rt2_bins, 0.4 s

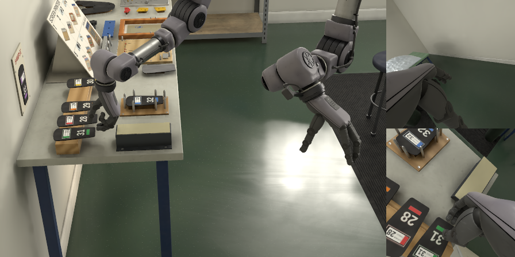R 503 -415 77, 46 -48 -75, -52 54 -67, 20, tips 15 30 124, 22 65 125, 5 65 125, -11 40 66, -27 38 60. L 464 377 258, 19 7 -98, 18 -98 -4, 96, tips 15 12 123, 26 -105 124, 5 -106 125, -16 -106 122, -40 -102 103. Base. Camera 1572 876 1040, -66 -54 -52, -63 78 -1

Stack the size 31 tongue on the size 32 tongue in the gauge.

0 128 128 126 128 128 128 203 128 128 128 128 128 128 128 128 128 128 128 128 128 128 128 128 128 128 128 128 128 0 128 128 128 128 128 128 128 128 128 128 128 128 128 128 128 128 128 128
